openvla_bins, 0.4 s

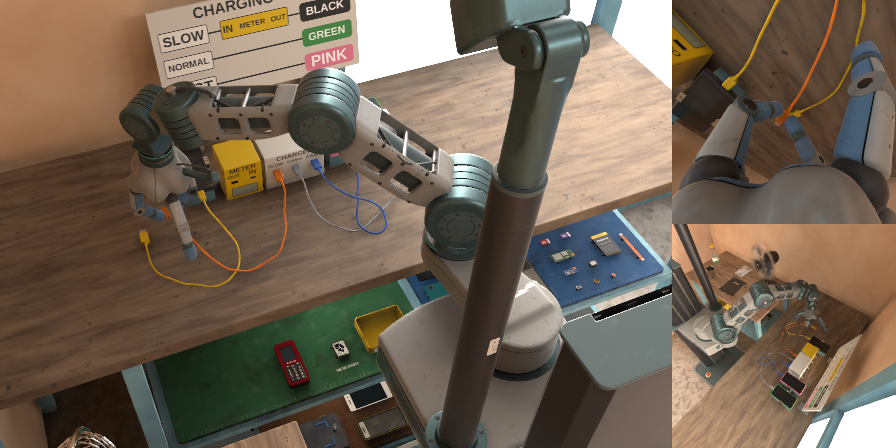R -309 -24 1433, -7 56 82, -86 37 -33, 9, tips 0 -14 157, 107 0 150, 0 14 158, -110 0 149. Base. Camera 1123, 0 -68 -74

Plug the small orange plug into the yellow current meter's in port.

156 108 126 145 174 187 0 128 128 128 128 128 128 128 128 128 131 128 130 128 128 128
